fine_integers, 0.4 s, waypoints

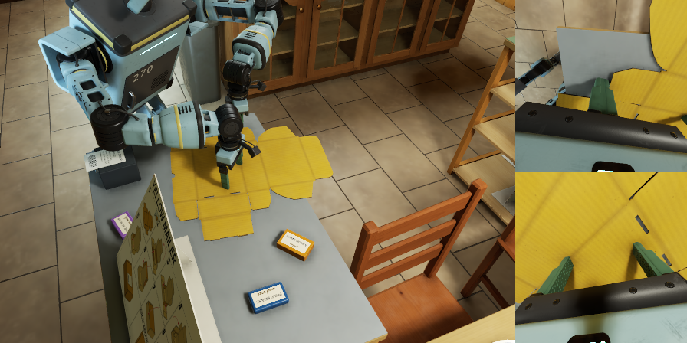R 593 -166 15, 0 0 -100, 28 -96 0, 100. L 467 38 14, 1 0 -100, 73 -69 1, 0. Base. Camera 1179 -841 946, -41 56 -72, 81 58 -1
59272,-16630,1483,-31095,-4395,-32,9981,46699,3751,1361,28821,12422,134,0,0,0,0

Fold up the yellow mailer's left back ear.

59284,-16624,85,-31092,-4403,90,10000,47269,3376,1285,28808,12415,174,25,11,-13,-1
